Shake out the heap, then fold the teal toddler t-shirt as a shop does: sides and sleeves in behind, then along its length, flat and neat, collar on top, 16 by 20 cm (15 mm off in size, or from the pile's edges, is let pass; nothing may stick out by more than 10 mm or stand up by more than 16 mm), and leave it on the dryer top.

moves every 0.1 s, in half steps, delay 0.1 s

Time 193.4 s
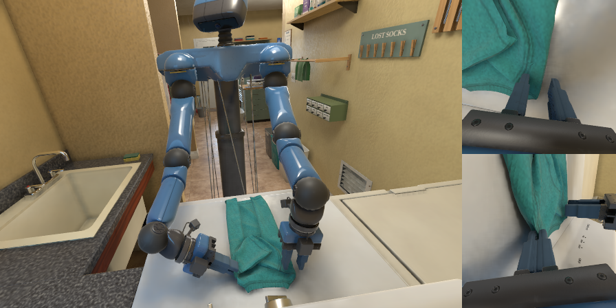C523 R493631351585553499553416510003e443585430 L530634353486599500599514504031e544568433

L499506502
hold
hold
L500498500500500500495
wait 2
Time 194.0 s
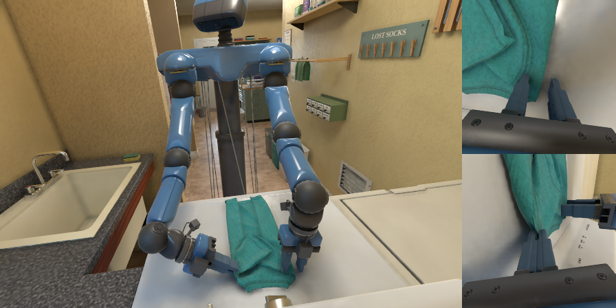C523 R493631351585553499553416510003e443585430 L530636353486599499599514504031e544567432

hold
hold
hold
L500500500500500500495
L497500500500500503500
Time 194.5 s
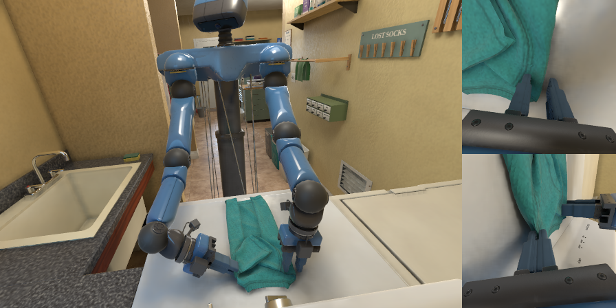C523 R493631351585553499553416510003e443585430 L530636353486599499599514504026e544567432

L496498499499500507495
L496498499498500509500
L494500501498500509495
L496500502500500510500
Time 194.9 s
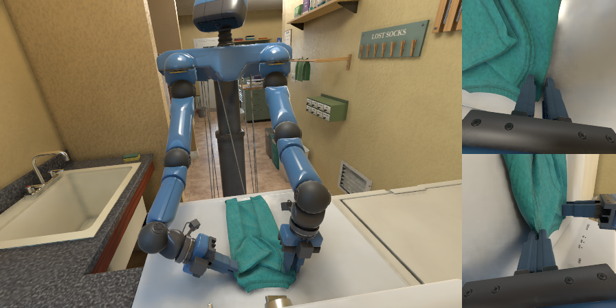C523 R493631351585553499553416510003e443585430 L529636353482598499598518504016e545567432

L494498501500500510496
L493498499498500512500
L494500501499500514495
L494500501499500514500
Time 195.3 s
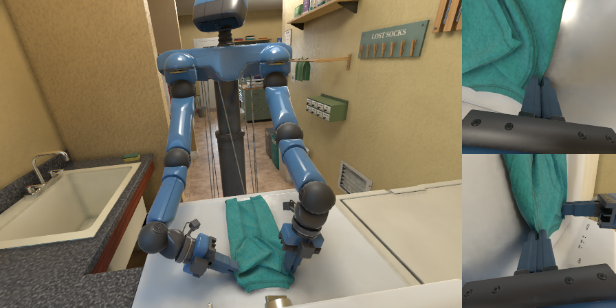C523 R493631351585553499553416510003e443585430 L528636353473596498596527504003e547569433

L497500500500500513500
L497500500
L499500502500500503500
hold
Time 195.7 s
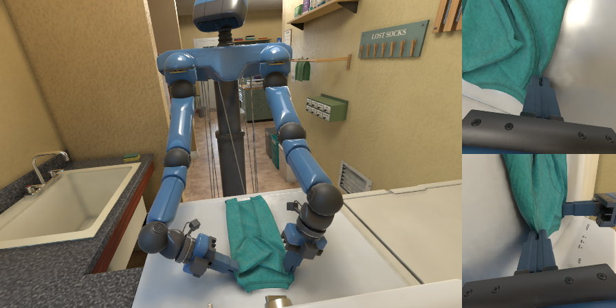C523 R493631351585553499553416510003e443585430 L528636353466594498594534504003e548568433

hold
hold
R502498501497498503500 L502494501497500507500
R500498503493498505500 L506488502493502515500
